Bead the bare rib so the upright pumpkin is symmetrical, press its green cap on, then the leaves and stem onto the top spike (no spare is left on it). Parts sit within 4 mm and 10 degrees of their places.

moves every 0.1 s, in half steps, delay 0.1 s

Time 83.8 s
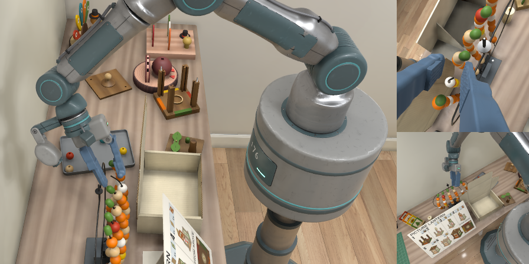C544 R473730434544582465411537473029e514614471

R497476488
R489452483
R474436505496506504500
R462440540490512507500
R456466578483518511500
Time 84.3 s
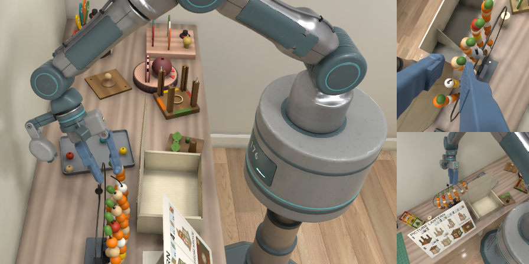C544 R470723432543583464410536474029e516611471

R457496597482518514500
R463530602484520514500
R467550596484520512500
R472568587486520512500
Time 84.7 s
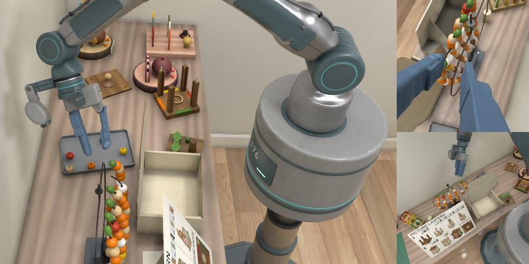C544 R461721450531581450405525482029e515610485

R474576583487520513500
R475580578489520513500
R476582576489520513500
R477584573489520513500
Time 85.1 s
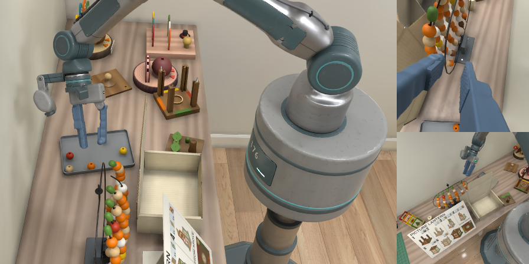C544 R454736467517577438402517493029e511620499

R478588571489520513500
R477590570490520513500
R480590570490518514500
R483590568490518514500
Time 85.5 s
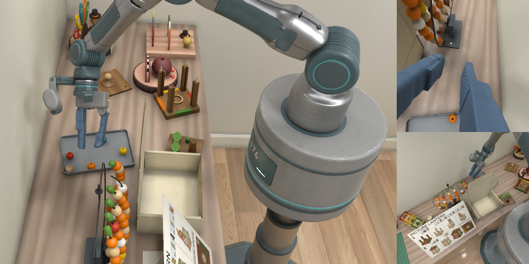C544 R449754482502572431401508506029e507634512

R483592566491520516500
R484594562491520516500
R487592559490520514500
R491582549492516512500
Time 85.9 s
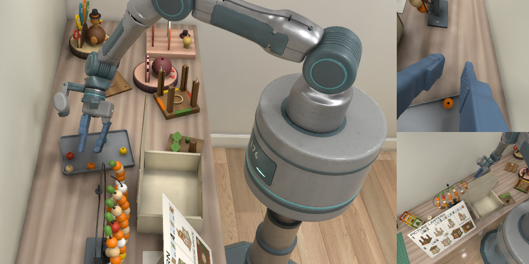C544 R445773495487566426402500518029e507654524

R495570536496512509500
R497552517497508507500
R499536504
R502516498
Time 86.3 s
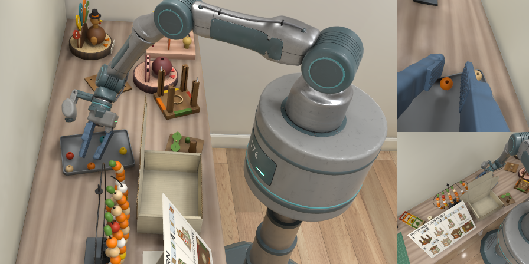C544 R443788503477561425404495526029e509671530

R502504500
hold
hold
hold
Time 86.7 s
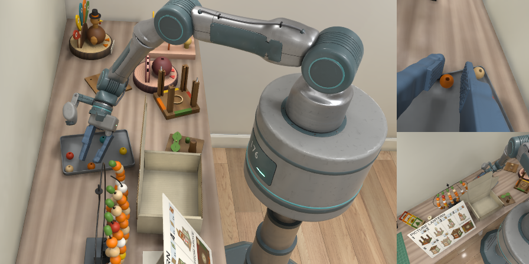C544 R443791503476561425404495527029e509674530

R503504495
R502512491
R502520491
R499518496
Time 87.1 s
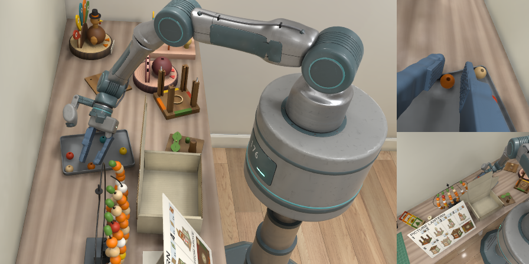C544 R443793502476561425404495527029e509675529

R496512501
R490502502
R486496503
R484496503
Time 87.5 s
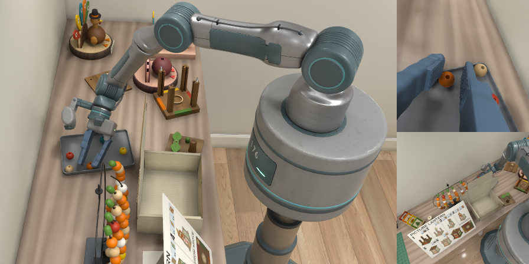C544 R441795503476561425404495527029e510679529

R485498505
R485498505
R486496503
R488496502
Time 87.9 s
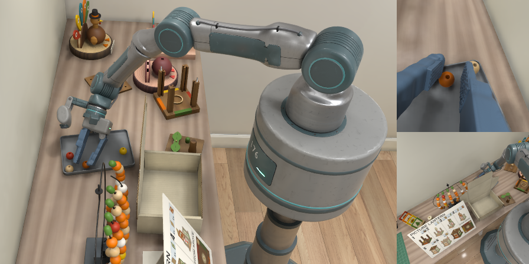C544 R437795504476561425404495527029e510683528

R492496502
hold
hold
hold
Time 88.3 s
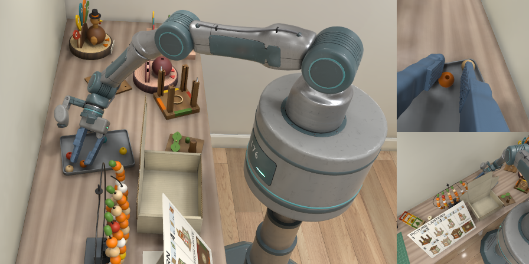C544 R436795504476561425404495527029e510685528

R508502498
R512508498
R512512498
R510508498
R508504498
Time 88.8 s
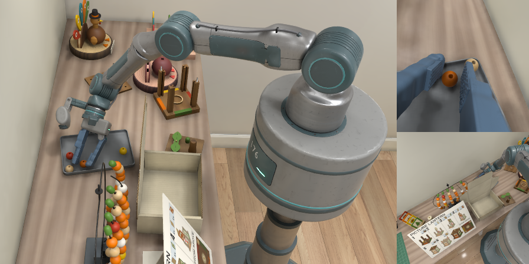C544 R437797504476561425404495527029e510685528

hold
hold
hold
R502496498500500500471
hold
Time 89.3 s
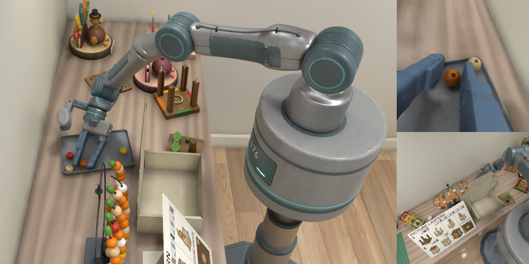C544 R438798504476561425404495527029e511686528

hold
hold
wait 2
R504470499
R504442497
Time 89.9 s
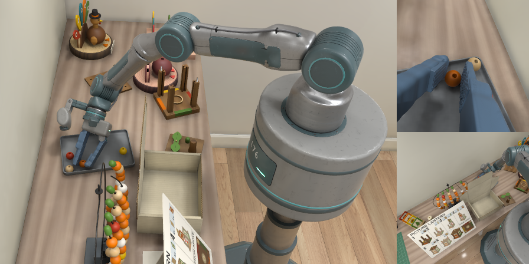C544 R437798504476561425404495527023e510686528

R507414486502494498500
R514404471503488493500
R520398455502484489500
R524396446502482487500
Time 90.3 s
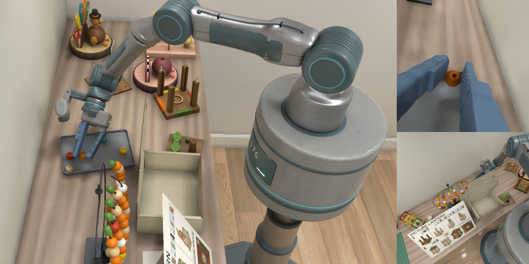C544 R439784502479562425403496524023e508670528

R531398439504478487500
R532400437504476487500
R537402434504476487500
R537406433504476485500
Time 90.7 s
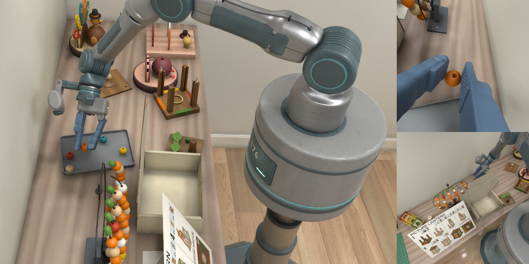C544 R444764491494566425401503511023e506649520

R540406431504476485500
R540410429506476485500
R540410428506476487500
R541410426506478487500
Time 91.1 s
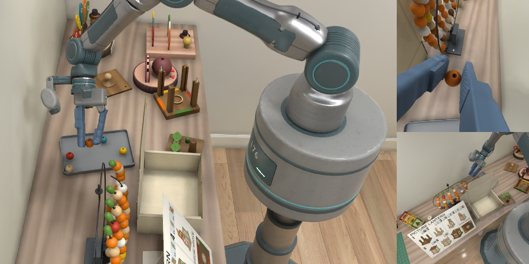C544 R451747477511568428401513496023e507633510

R540412423507478487500
R536416422507478487500
R533422419507478485500
R534428413505480486500
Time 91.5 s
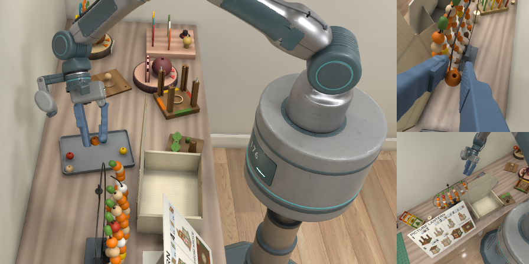C544 R458730462527570434404521483023e510620498

R534438406505480486500
R535452402505480484500
R534484404505480482500
R535514415505482482500
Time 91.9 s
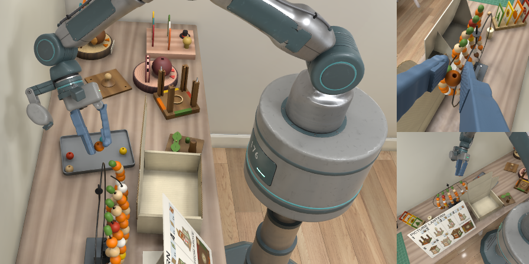C544 R465718444543569443410532471023e512615485

R530532439504486484500
R523534465502490488500
R516528491
R512520504
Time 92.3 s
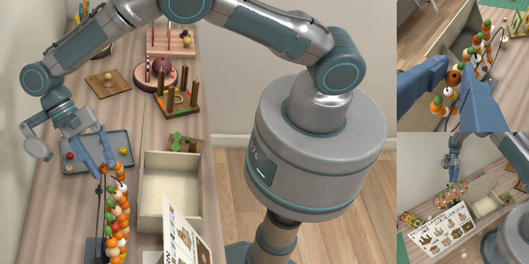C544 R470723431557566450418543463023e509623475

R508508506
R506502502
hold
hold
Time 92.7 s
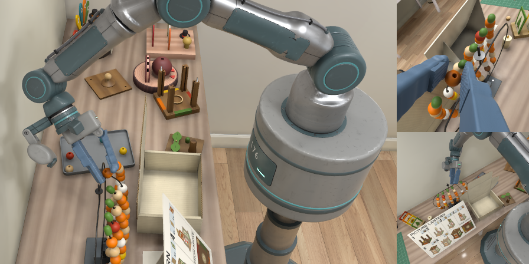C544 R471725432557565450418543462023e508624475

hold
R504502502
R506506504
R508510504
R508510504
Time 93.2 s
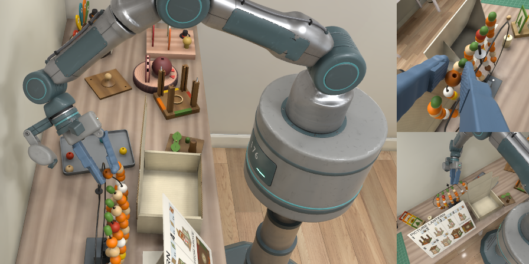C544 R472727432557565450418543462023e508625475

R508510504
R508510506
R506506504
hold
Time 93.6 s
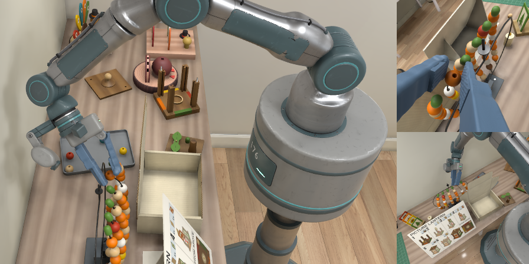C544 R473729433557565450418543462023e508625476

hold
R504498498500500500510
R504498498500500500506
hold
hold
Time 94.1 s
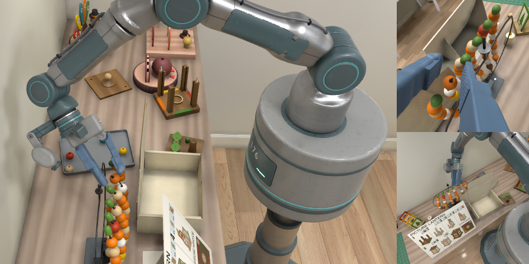C544 R473729433557565450418543462033e508626476

hold
hold
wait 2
R498474490
R491452482500502502500
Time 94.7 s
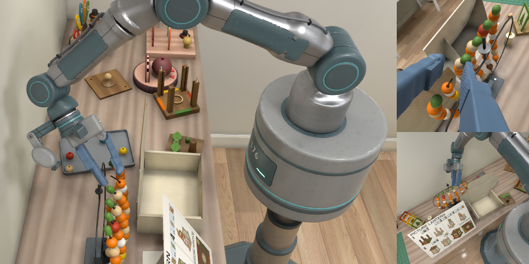C544 R473729433557565450418543462029e508626476

R478436499496512508500
R469442529495522514500
R459460566493532518500
R456488587493534520500
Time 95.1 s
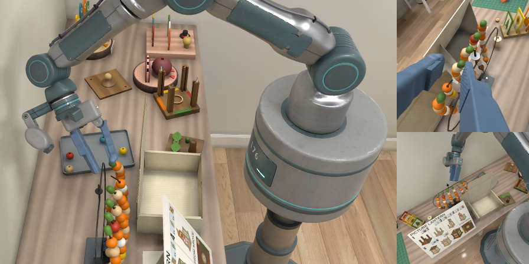C544 R468718435548567443412537470029e511618478

R453518597494534521500
R451540596496534519500
R455556593497534519500
R456564589497532519500
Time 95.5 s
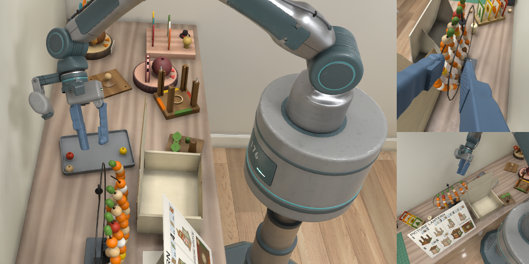C544 R457723454524569432403524491029e513614492

R458568586498532519500
R457572583498530517500
R460576580500530516500
R459578579500530516500
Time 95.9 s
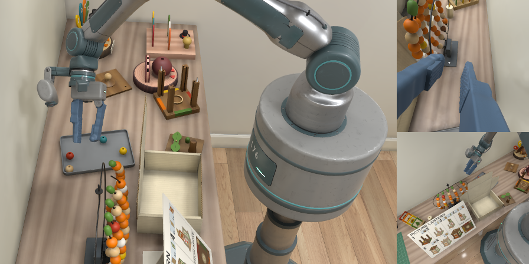C544 R448737472501569427401512511029e511621505

R460578578501530516500
R459580578501530516500
R458582575501530516500
R461584575502530516500
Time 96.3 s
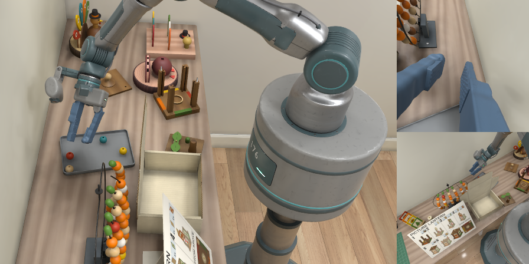C544 R439754488479567429405502530029e509633516

R461584574502532516500
R462584573502532516500
R463584572504530516500
R464584568505528515500
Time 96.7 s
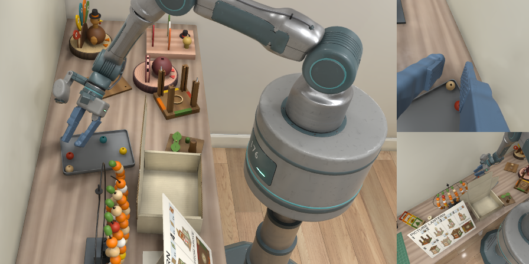C544 R431771503458564436413492549029e508648524

R472576555504526514500
R479566541502522510500
R488548521
R496536504502506504500
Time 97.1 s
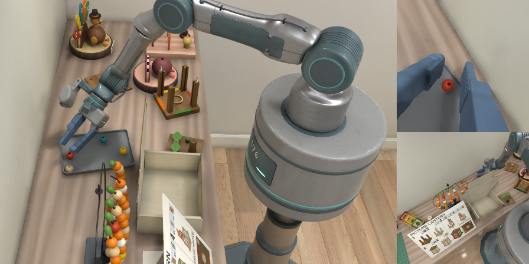C544 R425786514444561445423485562029e509665529

R501518497
hold
hold
hold
R504504498496494497500
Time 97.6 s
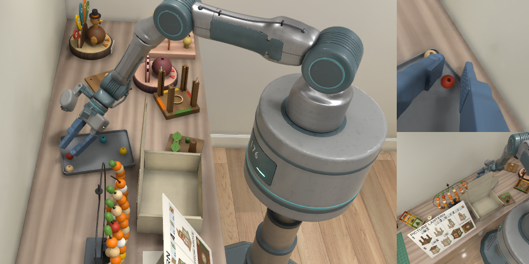C544 R425790514442561446424484563029e509670529

R506514499496488496500
R507524501496490496500
R506520499
R511512495
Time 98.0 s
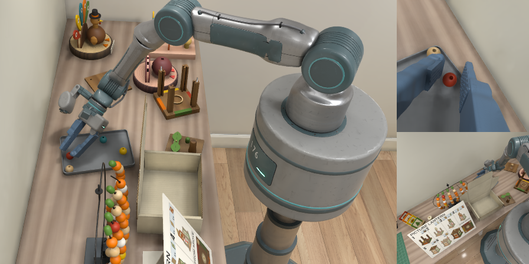C544 R425794514447561441420488559029e510677530

R513502491
R515498490
R515496490
R510496493
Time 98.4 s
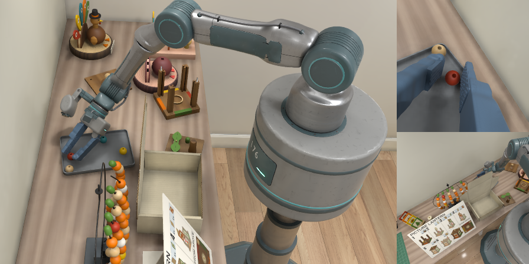C544 R427795513447561441420488559029e510676530

hold
hold
R504496498
hold
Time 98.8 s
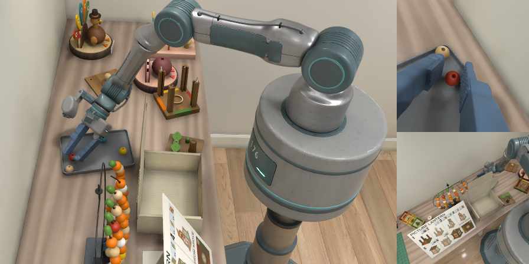C544 R428795512447561441420488559029e509675530

hold
hold
R499502498500496500500
R498508496500494500500
R498510496500492500500
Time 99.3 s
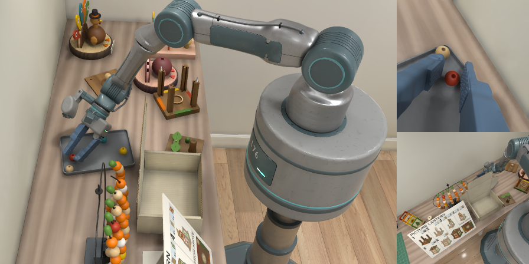C544 R428795512448561440419488558029e509676530

R500508496500494500500
R501502497501496502500
hold
hold
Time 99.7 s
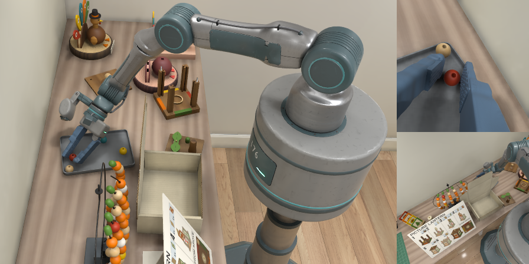C544 R427797511450561438417488555029e510680529

R502496499500500500471
hold
hold
hold
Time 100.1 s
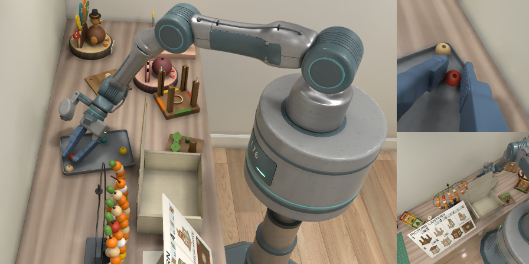C544 R427797511450561438417488555023e510680529

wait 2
R502470499
R503442497
R509416485501494497500
R520408470499484492500
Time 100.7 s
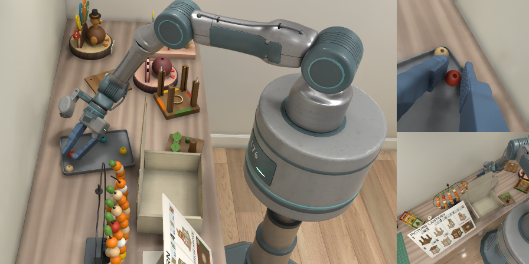C544 R427792512450561439417487555023e509675530

R526400454500478489500
R531400444499474487500
R537402436499472487500
R541406433499472485500
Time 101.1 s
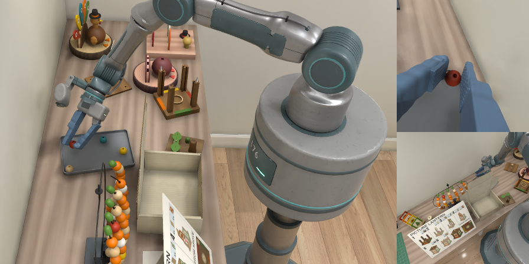C544 R431774504461564434411492545023e508655526

R542408429501472485500
R542410426501470485500
R542412425499470485500
R544414426500472485500
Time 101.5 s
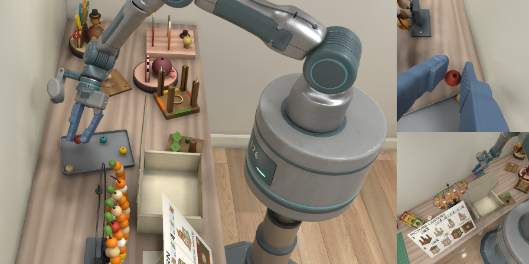C544 R439757491480567429404501528023e508638519

R545416425500472485500
R545418421503470487500
R546420420502470485500
R548422420503470485500
